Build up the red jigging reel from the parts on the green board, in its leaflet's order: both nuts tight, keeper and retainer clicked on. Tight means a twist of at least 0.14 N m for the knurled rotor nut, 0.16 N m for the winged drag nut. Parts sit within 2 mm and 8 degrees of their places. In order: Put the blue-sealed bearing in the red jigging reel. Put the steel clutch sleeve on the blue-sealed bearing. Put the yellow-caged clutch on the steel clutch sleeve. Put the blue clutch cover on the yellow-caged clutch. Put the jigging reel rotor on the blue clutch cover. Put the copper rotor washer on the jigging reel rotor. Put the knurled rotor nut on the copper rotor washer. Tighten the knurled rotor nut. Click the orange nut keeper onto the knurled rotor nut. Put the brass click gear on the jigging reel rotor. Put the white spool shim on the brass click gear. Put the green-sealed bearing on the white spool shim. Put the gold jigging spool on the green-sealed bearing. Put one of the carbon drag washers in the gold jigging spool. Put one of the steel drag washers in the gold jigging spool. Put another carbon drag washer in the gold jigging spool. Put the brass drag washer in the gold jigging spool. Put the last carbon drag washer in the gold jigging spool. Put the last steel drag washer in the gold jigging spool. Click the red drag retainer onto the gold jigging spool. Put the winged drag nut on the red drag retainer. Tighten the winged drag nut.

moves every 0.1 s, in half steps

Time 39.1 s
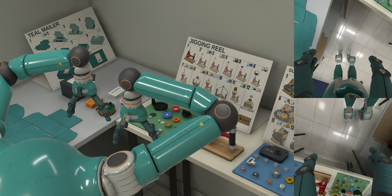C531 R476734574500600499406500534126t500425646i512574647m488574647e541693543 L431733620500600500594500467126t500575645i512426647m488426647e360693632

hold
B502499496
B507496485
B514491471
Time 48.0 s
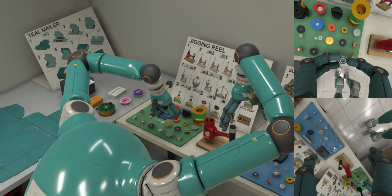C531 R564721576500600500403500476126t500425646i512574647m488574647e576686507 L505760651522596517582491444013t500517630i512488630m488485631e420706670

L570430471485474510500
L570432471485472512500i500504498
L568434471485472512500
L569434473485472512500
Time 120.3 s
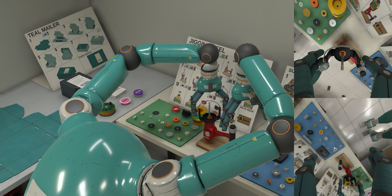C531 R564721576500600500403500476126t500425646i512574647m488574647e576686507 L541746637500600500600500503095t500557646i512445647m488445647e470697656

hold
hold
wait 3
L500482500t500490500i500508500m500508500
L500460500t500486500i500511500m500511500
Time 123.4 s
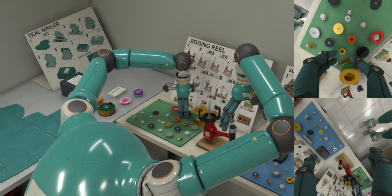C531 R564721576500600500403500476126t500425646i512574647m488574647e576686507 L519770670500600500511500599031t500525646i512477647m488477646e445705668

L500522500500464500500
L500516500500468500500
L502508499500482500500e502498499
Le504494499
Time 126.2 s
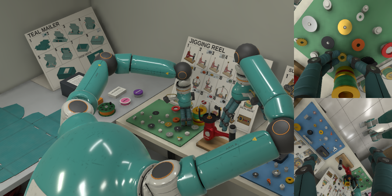C531 R564721576500600500403500476126t500425646i512574647m488574647e576686507 L519779670500600500492500600016t500517645i512485646m488484647e445708668

Lt500490497m500506498
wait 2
L498496501
L498484501
L500468500500502500500
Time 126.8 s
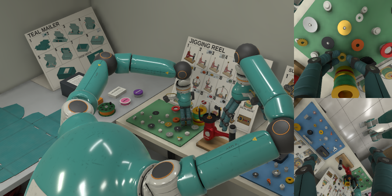C531 R564721577500600500403500476126t500425646i512574647m488574647e576686507 L518778670500600500492500600015t500516645i512485647m488483647e445708668

L501454497
L504434494500502500500
L509416490
L512408482
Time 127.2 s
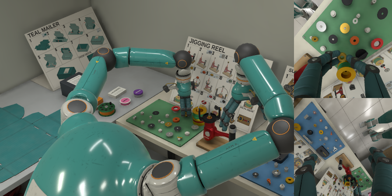C531 R564721576500600500403500476126t500425646i512574647m488574647e576686507 L519767669500600500493500600015t500516645i512485647m488483647e445702667

L520406473500502500500
L527410464e530460482
L532414455e536456477
L539422446500502500500
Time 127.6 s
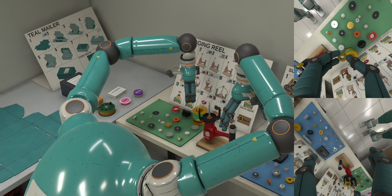C531 R564721576500600500403500476126t500425646i512574647m488574647e576686507 L525744661500600500494500600015t500516645i512485647m488483647e451693664

L545432438
L551444431501502502500
L554452428
L552464429500502500500
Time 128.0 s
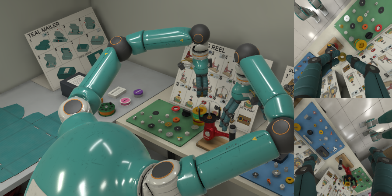C531 R564721576500600500403500476126t500425646i512574647m488574647e576686507 L536731646500600500496500600015t500516645i512485647m488483647e463687656

L544476436
L530498456
L517516476500502500500
L507516491
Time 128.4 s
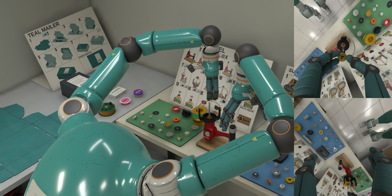C531 R564721576500600500403500476126t500425646i512574647m488574647e576685507 L543730636500600500497500600015t500516645i512485647m488483647e472686650

L503506497
L500500500499500498500
hold
hold
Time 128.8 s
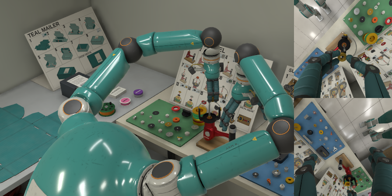C531 R564721576500600500403500476126t500425646i512574647m488574647e576685507 L543730636500600500498500600015t500516645i512485647m488483647e472687651

hold
hold
L491510505
L482520509
L486526508
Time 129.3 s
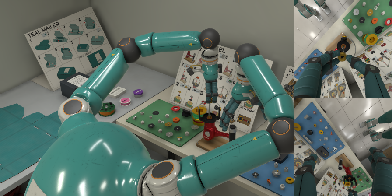C531 R564721576500600500403500476126t500425646i512574647m488574647e576686507 L541732637500600500498500600015t500516645i512485647m488483647e470688652

L493530505
L498530501
L500526500
L500516500
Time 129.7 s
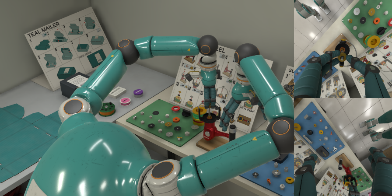C531 R564721576500600500403500476126t500425646i512574647m488574647e576686507 L541739637500600500498500600015t500516645i512485647m488483647e469690654

L500506500
hold
hold
Lt500494498i500505498m500505498
Lt500498499i500502499m500502499
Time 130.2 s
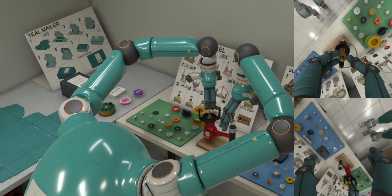C531 R564721576500600500403500476126t500425646i512574647m488574647e576685507 L541740637500600500498500600015t500517646i512485646m488483646e468691654

Lt500501500i500499500m500499500
Lt500502500i500498500m500498500
Lt500503500i500497500m500496500
Lt500504500i500496500m500496500
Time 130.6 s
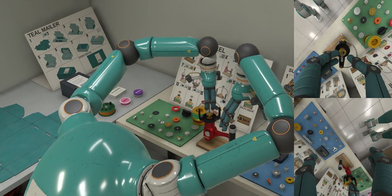C531 R564721576500600500403500476126t500425646i512574647m488574647e576685507 L541739637500600500498500600020t500519646i512483647m488481647e469691654

Lt500505500i500494500m500496500
hold
hold
hold
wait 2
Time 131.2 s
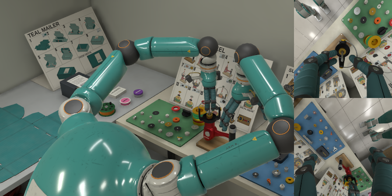C531 R564721576500600500403500476126t500425646i512574647m488574647e576686507 L541739637500600500498500600029t500524646i512477647m488477647e469691654

L500490500
L500480500
L501480497500504500500
L500486496
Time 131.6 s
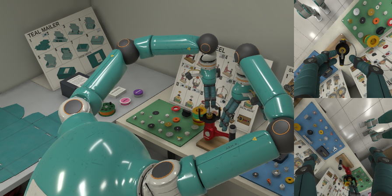C531 R564721576500600500403500476126t500425646i512574647m488574647e576685507 L541736637500600500499500600029t500524646i512477647m488477647e469689654

L501492497500504500500
hold
hold
hold
Lt500507502i500493502m500493502
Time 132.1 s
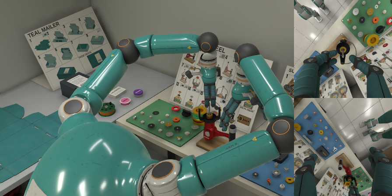C531 R564721576500600500403500476126t500425646i512574647m488574647e576686507 L541735637501600500501500600029t500524646i512477647m488477647e469689653

Lt500524504i500477504m500477504
Lt500539503i500462503m500462503
Lt500541498i500461499m500461499
Lt500528496i500471496m500471496
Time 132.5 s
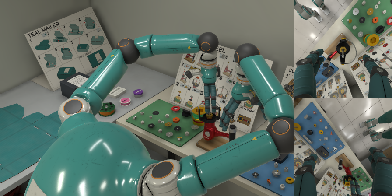C531 R564721576500600500403500476126t500425646i512574647m488574647e576686507 L541735637501600500501500600112t500566649i512437650m488437650e469689653

Lt500515496i500484496m500484496
hold
hold
L498512501t500496499i500503499m500503499
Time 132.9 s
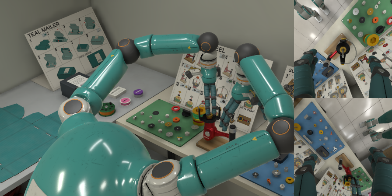C531 R564721576500600500403500476126t500425646i512574647m488574647e576686507 L541735637501600500501500600126t500575646i512427647m488427647e469689653

L498528501501500502500t500488500i500511500m500511500
L501538502i500511500m500511500
L502542499t500490499i500511499m500511499
L500544500t500493499i500510499m500510499
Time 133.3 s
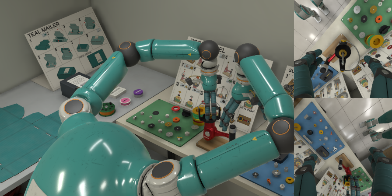C531 R564721576500600500403500476126t500425646i512574647m488574647e576686507 L541744637499600500501500600103t500561646i512441647m488441647e469692654

L498542501t500494500i500504500m500504500e498510505
L500536500t500494500i500504500m500504500e500512504
L500528500t500503500i500503500m500503500e500514504
L500516500t500500501i500507500m500507500e497508503
